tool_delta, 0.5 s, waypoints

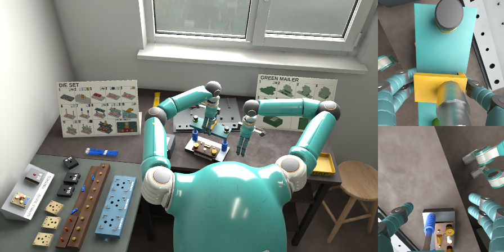R 273 1083 990, 0 100 -1, -44 0 -90, 90, tips 0 -54 145, 12 53 147, -12 53 147. L 117 1073 1107, 1 100 0, 44 0 90, 65, tips 0 41 145, 12 -41 146, -12 -41 146. Base. Camera 1979, 1 69 72, 100 -1 0

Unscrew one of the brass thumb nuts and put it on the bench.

R500501500500500500501t500500500i500501500m500501500 L500500467500500500485t500453481i500540488m500540489 B500500500
